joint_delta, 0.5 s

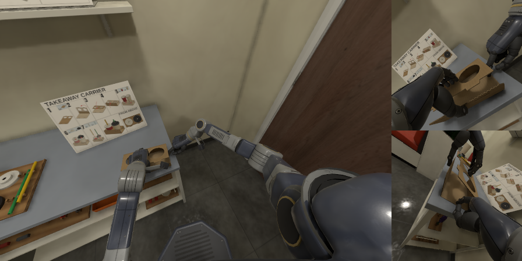R joints 25 51 -74 56 94 -60 -74, 527 -20 -2, 1 16 -99, 6 99 16, 0, tips 33 78 95, 30 110 121, 6 40 64, -10 37 59, -22 37 55. L joints 9 -4 -27 116 -21 -65 23, 461 135 77, 23 3 -97, -97 -9 -24, 69, tips 15 -4 124, 21 -88 126, 4 -87 125, -12 -86 122, -27 -87 109. Torso joints 597. Base. Camera 108 -19 656, 64 -16 -75, -24 -97 0

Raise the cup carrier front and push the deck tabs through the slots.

R491503488493484502506500t500500501i499484504m500500500r500500500l500500500 L499466502506478543508460t501470497i500513499m500508499r500504500l500503500 B500500500
